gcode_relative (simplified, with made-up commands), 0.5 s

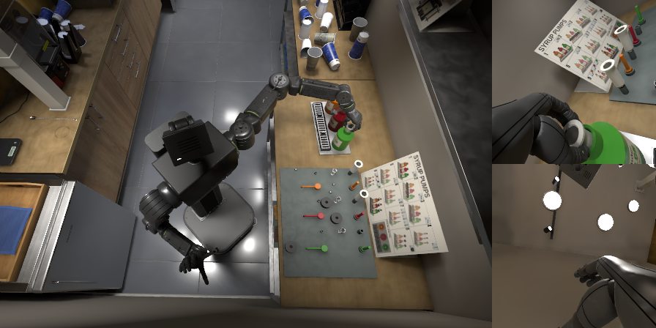R 352 -244 372, 80 -18 57, -57 3 82, 81, tips 13 -10 103, 18 89 104, 3 90 105, -11 90 102, -24 88 86. L 319 706 179, 4 2 -100, -98 -18 -4, 22, tips 12 -21 104, 20 -55 105, 6 -57 105, -8 -36 47, -18 -36 42. Base. Camera 480 -138 1275, -31 28 -91, 69 73 -1

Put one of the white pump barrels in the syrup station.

T2 G91 G1 X0.0 Y0.1 Z0.9 A0.0 B0.0 C0.0 S28.5
T2 M100 (thumb) -1.1 16.0 3.1
T2 M100 (index) 1.3 -9.8 1.9
T2 M100 (middle) 0.1 -9.8 3.1
T2 M100 (ring) 0.1 0.9 0.1
